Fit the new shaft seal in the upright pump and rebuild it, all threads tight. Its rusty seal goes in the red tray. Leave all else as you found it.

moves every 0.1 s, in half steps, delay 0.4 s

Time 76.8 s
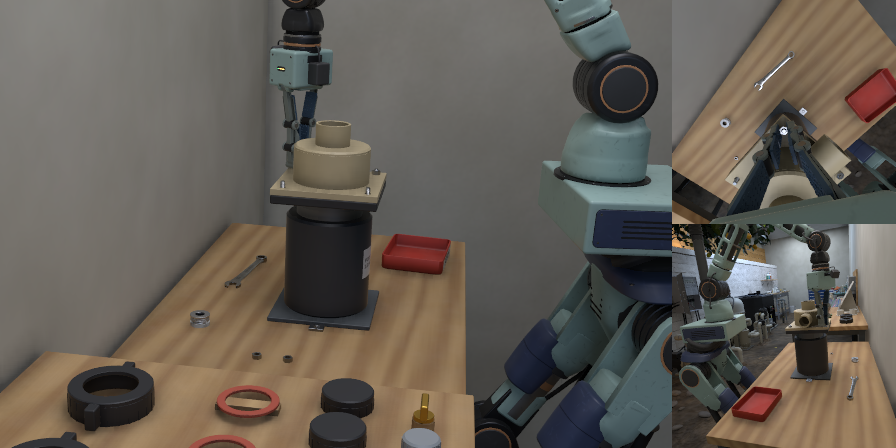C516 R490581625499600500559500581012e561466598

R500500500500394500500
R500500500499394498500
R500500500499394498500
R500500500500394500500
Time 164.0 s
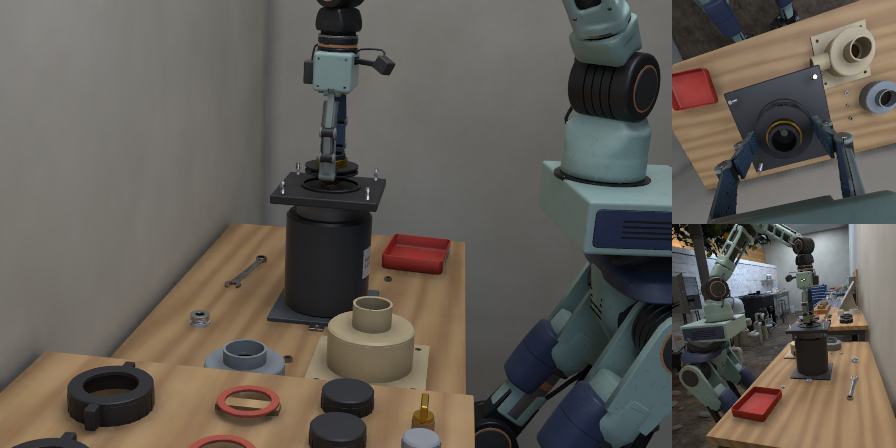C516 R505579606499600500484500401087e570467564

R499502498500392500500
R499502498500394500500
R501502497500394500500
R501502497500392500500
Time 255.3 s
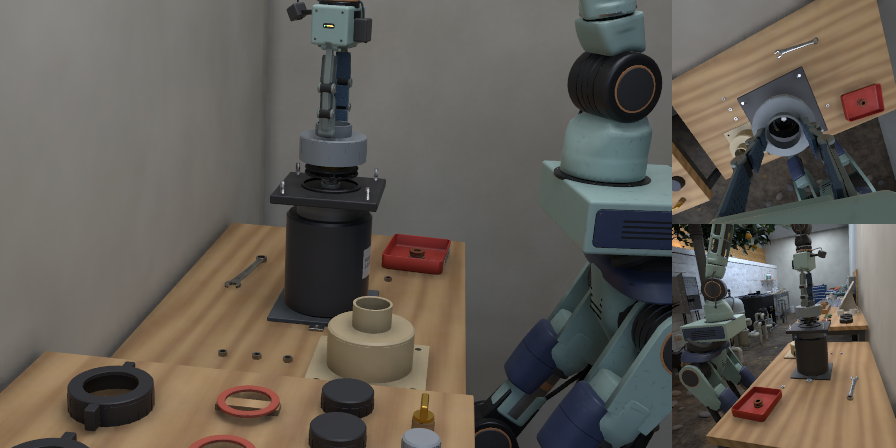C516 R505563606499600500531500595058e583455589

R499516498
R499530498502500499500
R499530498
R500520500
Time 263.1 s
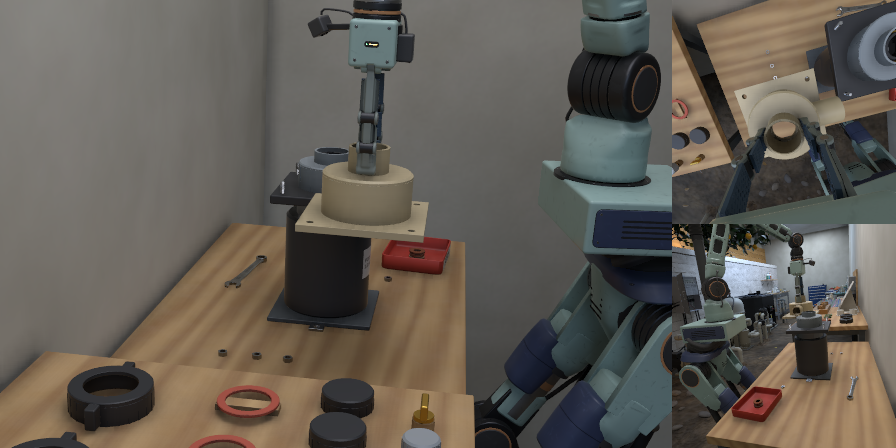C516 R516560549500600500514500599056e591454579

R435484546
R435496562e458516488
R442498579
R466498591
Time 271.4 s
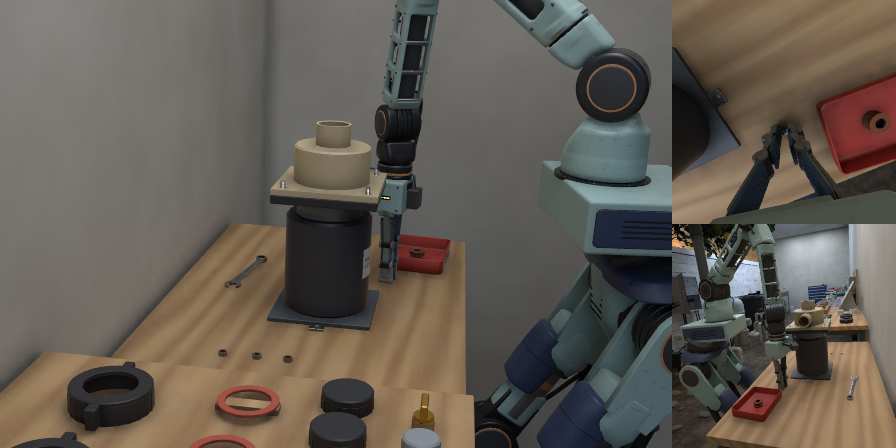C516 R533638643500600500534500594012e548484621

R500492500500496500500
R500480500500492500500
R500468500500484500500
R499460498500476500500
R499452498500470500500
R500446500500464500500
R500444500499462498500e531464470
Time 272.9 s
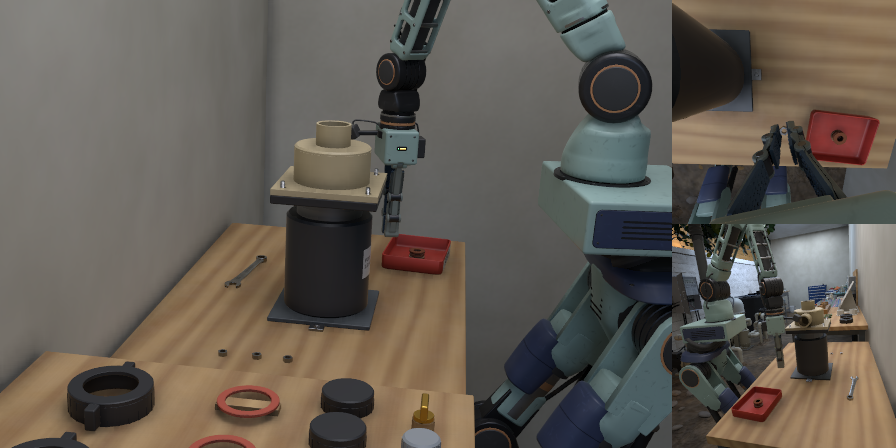C516 R533613642499600499482500598012e563467610

R495446491499462498500
R496446489500462500500
R495446487500462500500
R493448485500462500500
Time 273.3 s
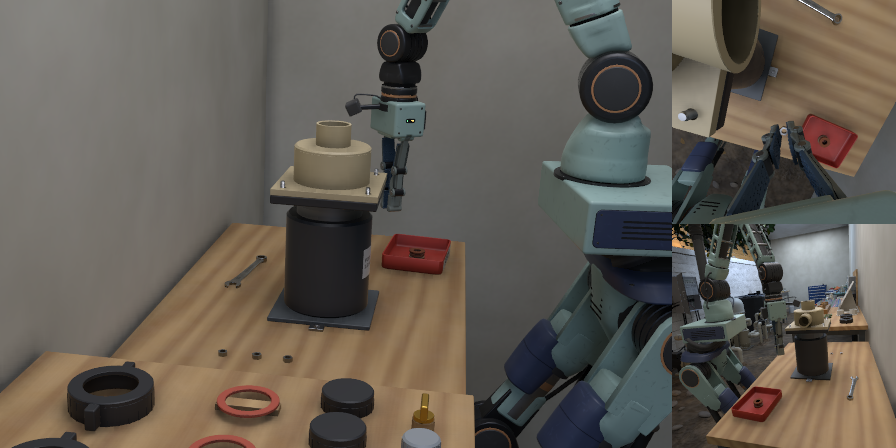C516 R532601641499600500455500589012e573460607

R491450485500464500500
R490450480500464500500
R490454476500464500500
R487460471500462500500
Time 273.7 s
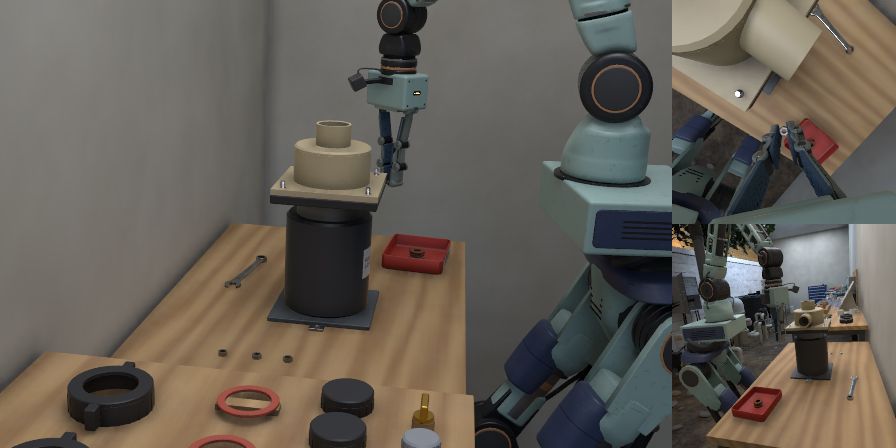C516 R531589639499600499431500572012e583456604

R487466466500462500500
R484468461500462500500
R481472457499462498500
R482480459500462500500
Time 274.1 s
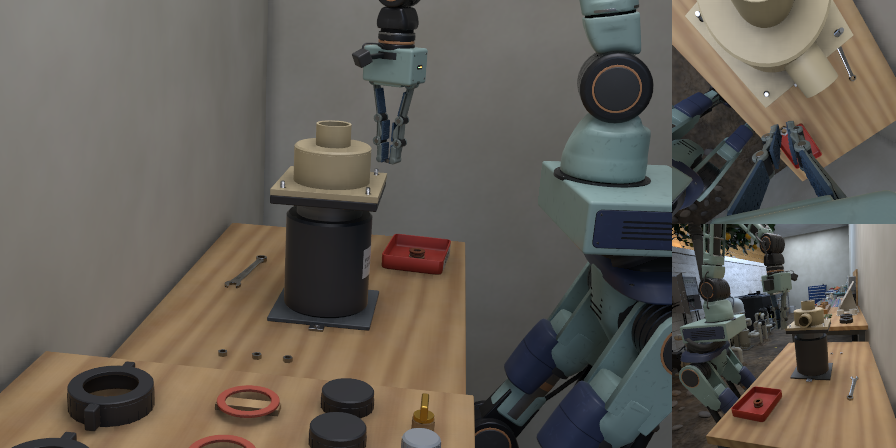C516 R529578634499600500413499550012e591453601

R487488466498464501500
R490498476498464501500
R493504485500466500500
R497508495500474500500
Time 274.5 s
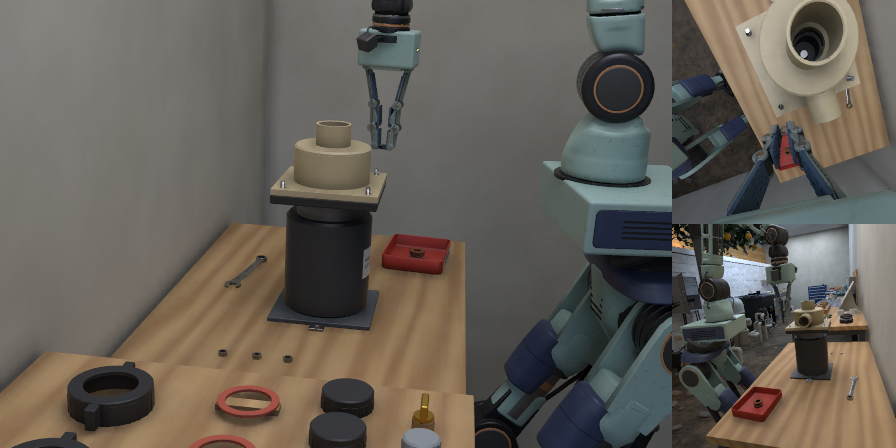C516 R526570626500600500403500523012e594452599

R499508498500482500500
R500506500500490500500
hold
hold
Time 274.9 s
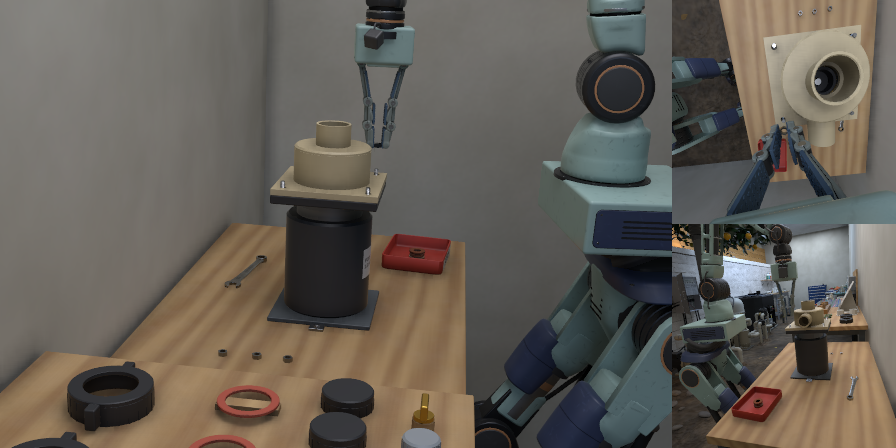C516 R523569621500600500400500496012e595452598

R502520499
R502536499
R502536499
R500522500
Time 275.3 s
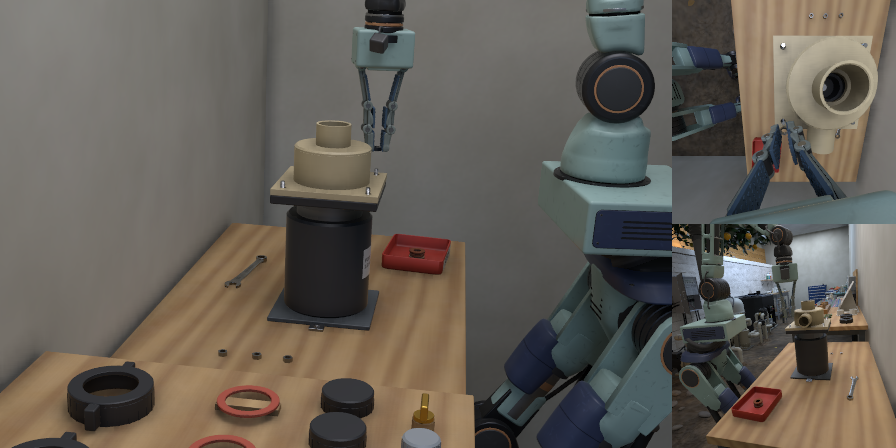C516 R523571620500600500401500487012e594452599

R500514500
R500510500
R500510500
R500512500
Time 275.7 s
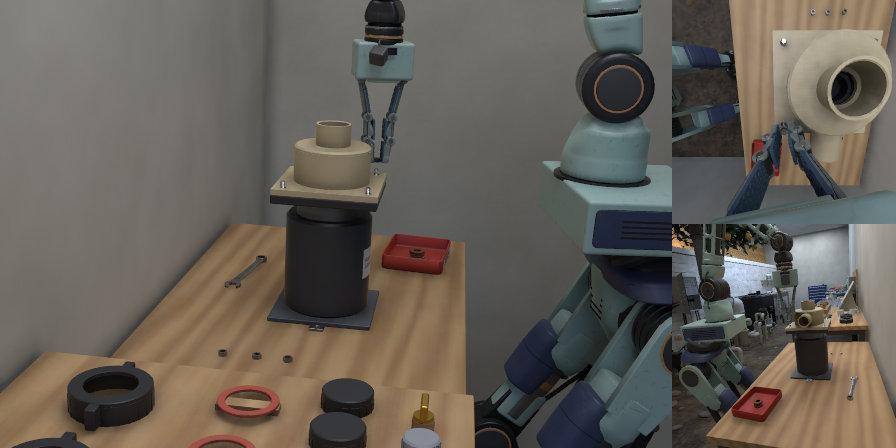C516 R524576620500600500401500487012e591453599

R500512500
R502510499
R500508500
hold
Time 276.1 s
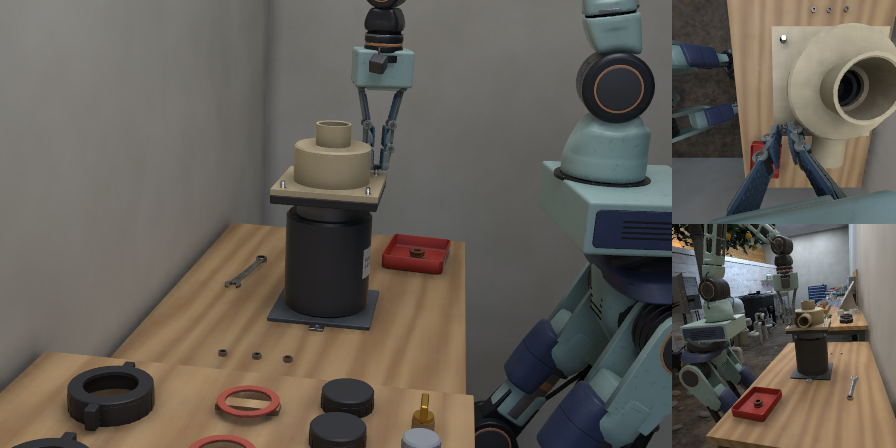C516 R524579620500600500401500488012e589454599

hold
R500508500500542500500
R500506500499584498500
R500506500499600498500
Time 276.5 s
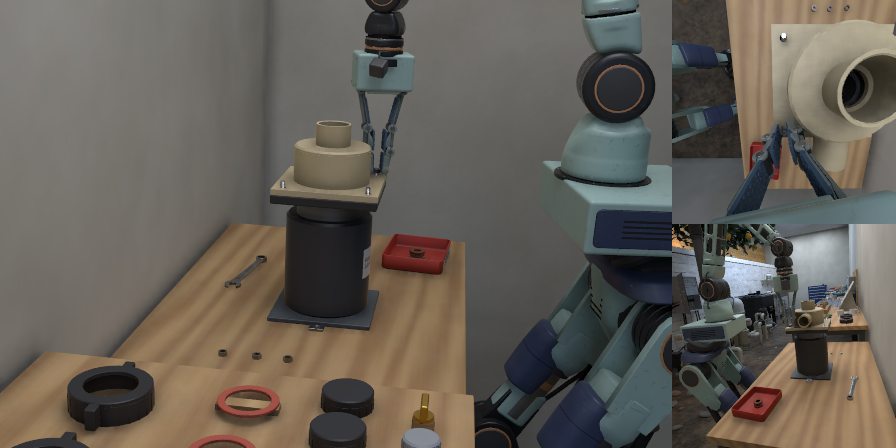C516 R524580620499600500401499488012e588454600

R500506500500604500500
R502506499500604500500
R502506499499602498500
R502504499499604498500
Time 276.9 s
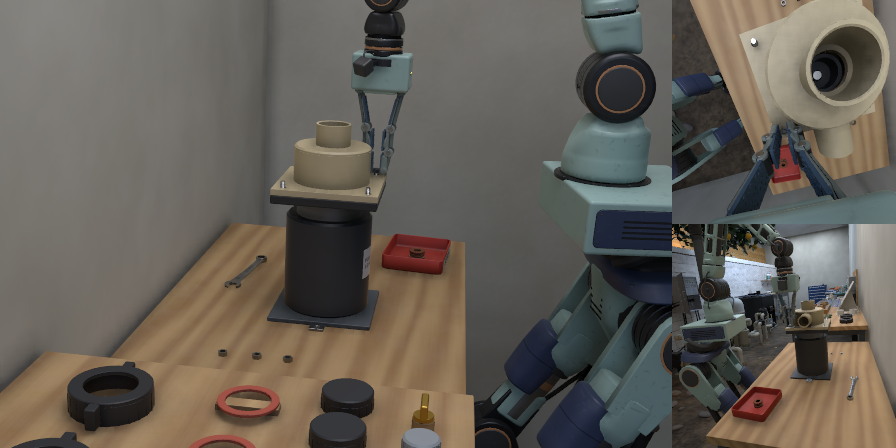C516 R523580620500600500404500527012e588454599

R502504499500606500500
R502504499500604500500
R502504499499602498500e492502486
R502504499499604498500
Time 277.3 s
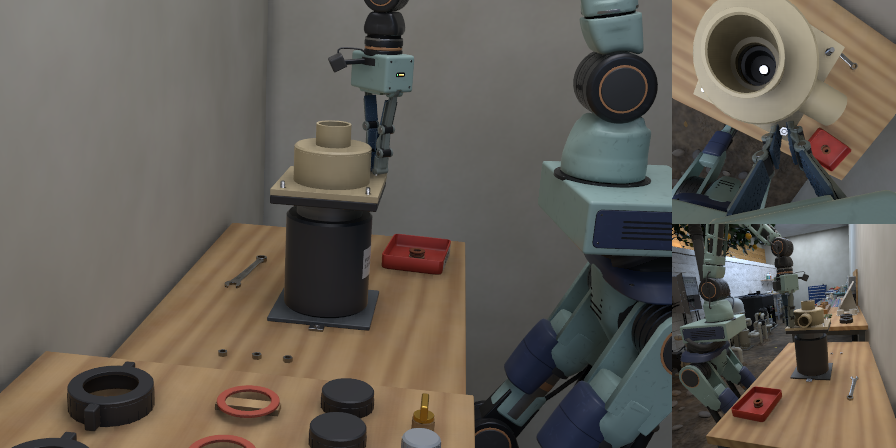C516 R523580620499600500450500587012e587454598

R502502499499606498500
R502502499500604500500
R502502499500602500500
R501502497500604500500
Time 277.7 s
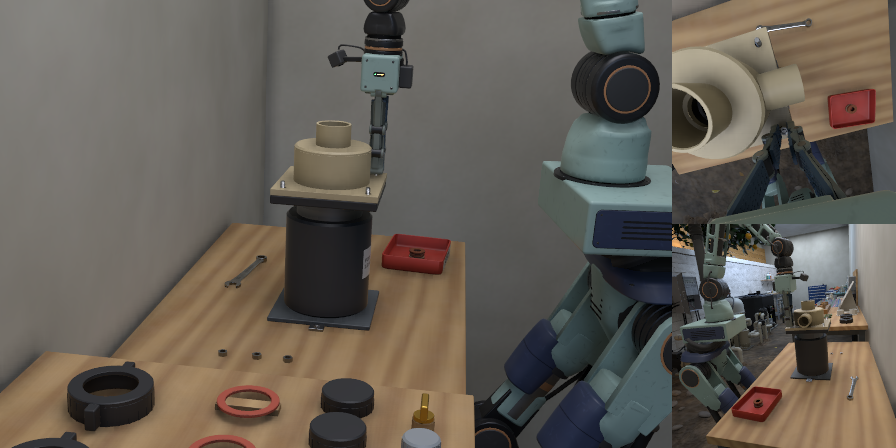C516 R523580620499600500524500597012e587454596

R501502497499604498500
R501500497497604499500
R501500497498602501500
R501500497500604500500
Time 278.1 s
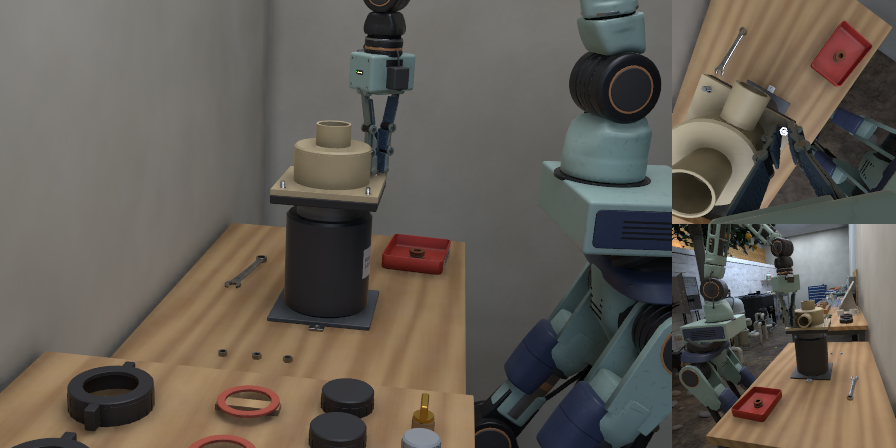C516 R523580620499600500585500552012e586454594

R501500497500602500500
R501500497500602500500
R501498497500604500500e491504477
R501498497500602500500
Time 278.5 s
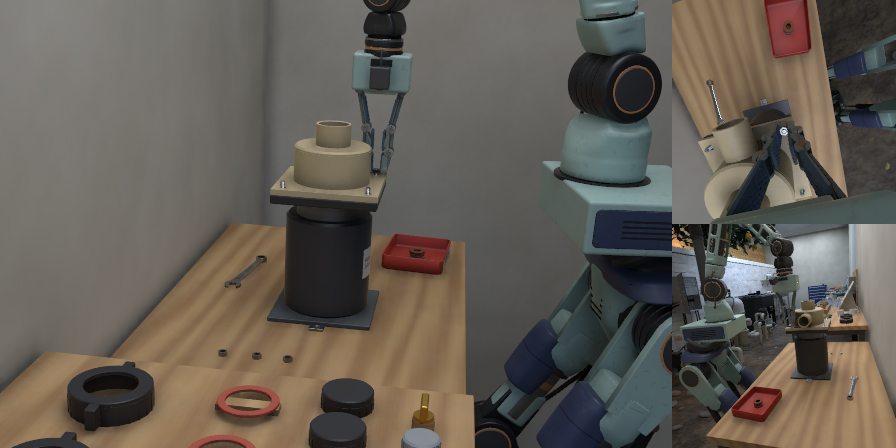C516 R524580620499600500597501477012e586455592

R499498498500594500510
R499498498499560498508
hold
R500500500500502500500
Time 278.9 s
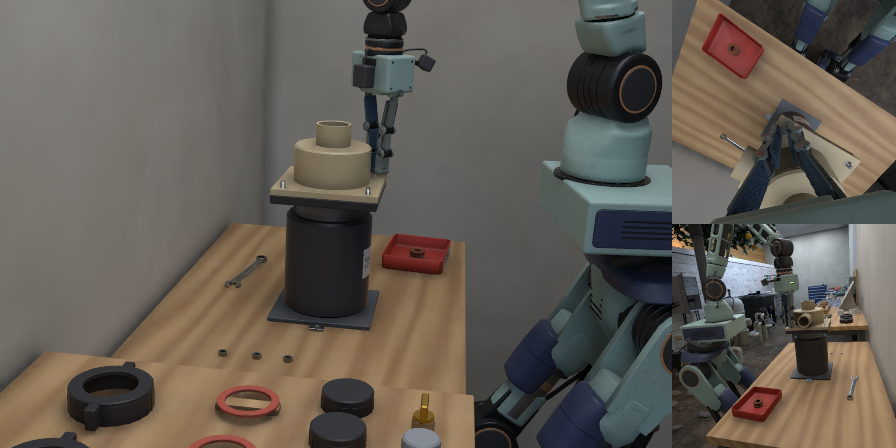C516 R524580620499600500554500416012e584455588

R500500500500492500500
R500500500500454500500
R500500500500414500500
R501500502498396501500
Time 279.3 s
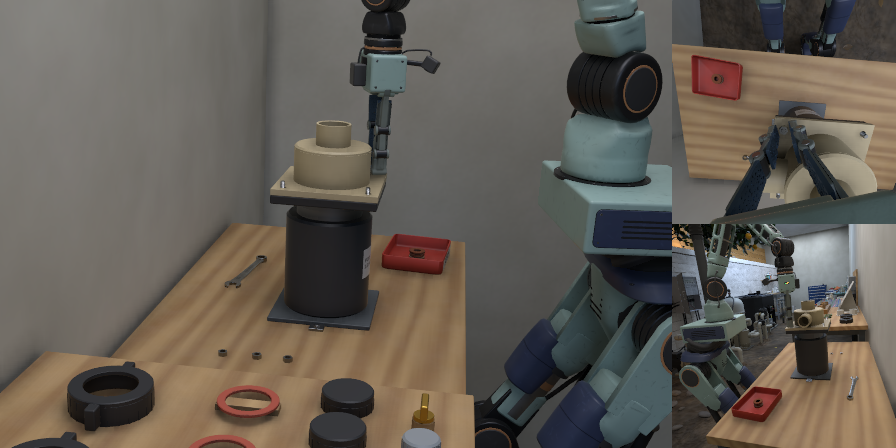C516 R524580620500600500520500402020e583456585

R500500500498394501500
R500500500501394502500
R500500500501392502500
R500500500500394500500
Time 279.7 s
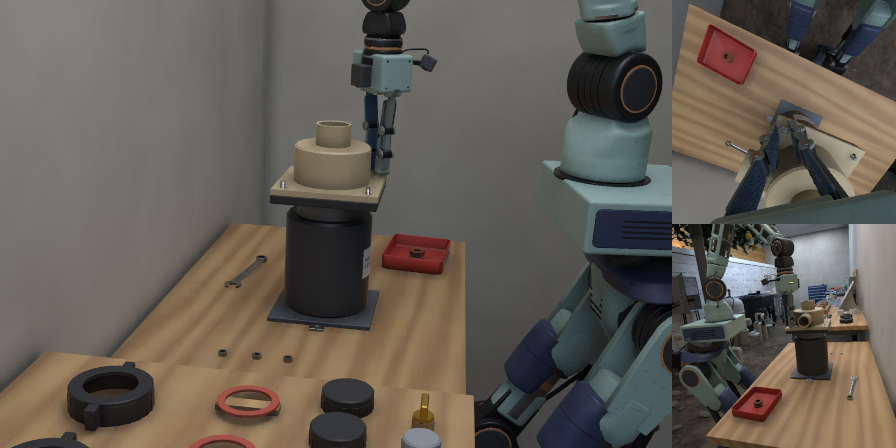C516 R524580620500600500560500420020e584455587

R500498500500392500500
R500498500500394500500
R500500500500394500500
R500500500500394500500
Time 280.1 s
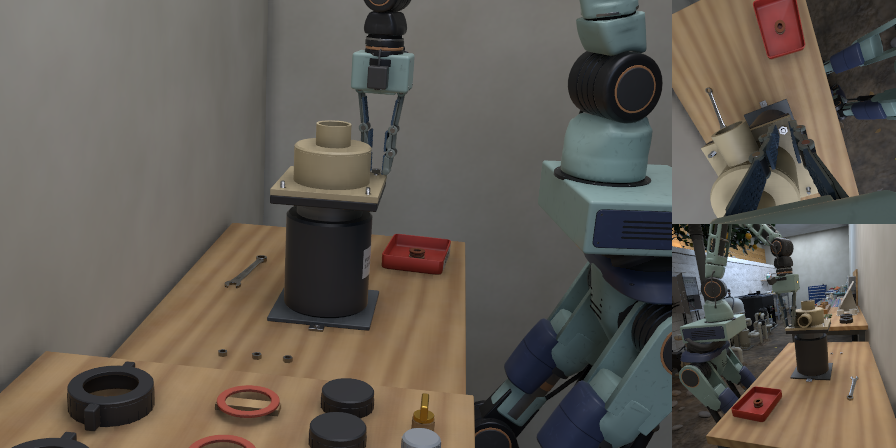C516 R524580620499600500599501487020e585454591

R500500500500392500500
R500500500500392500500
R500500500500392500500
R500500500500392500500
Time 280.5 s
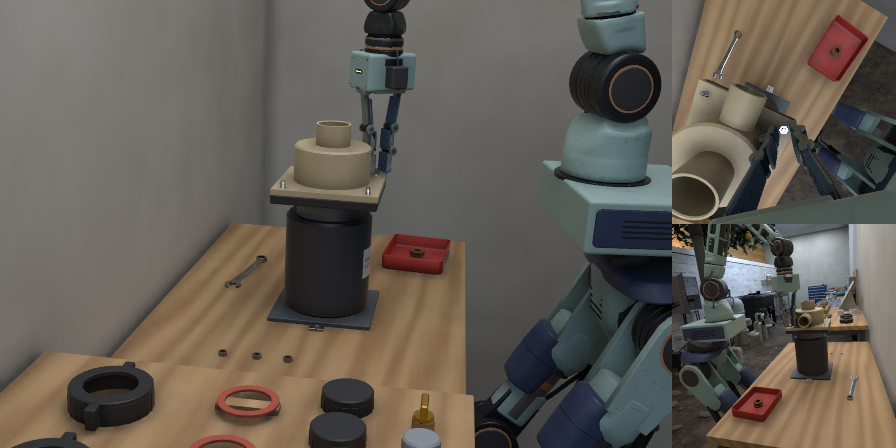C516 R524580620499600500578501562020e586454594

R500500500500394500500
R500500500500392500500
R500500500500392500500
R500500500500390500500
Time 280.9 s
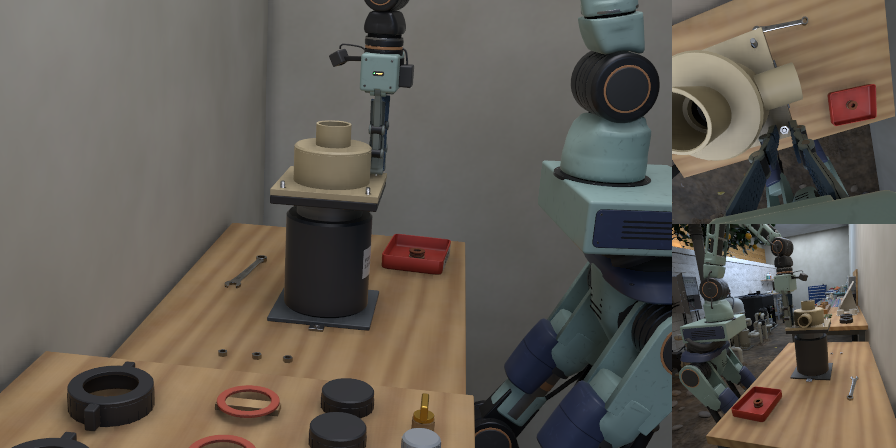C516 R524580620500600500510500600020e587454596

R500500500500394500500
R500500500500392500500
R500500500500392500500
R500500500500392500500
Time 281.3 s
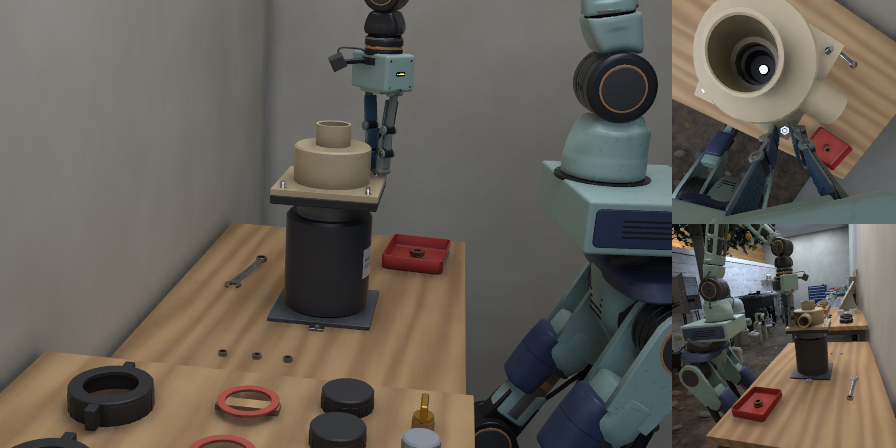C516 R524580620500600500435500576020e588454597

R500498500498394501500
R500498500498394501500
R500500500501400502500
R500502500501436502500
